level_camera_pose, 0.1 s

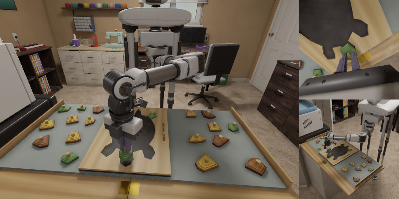R -76 371 345, 0 100 0, 88 0 -48, 13. Base. Camera 449, 0 48 88, 100 -1 0
R481593336500600500588500452013 B500500500

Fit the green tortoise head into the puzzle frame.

R481596336500600500588500452000
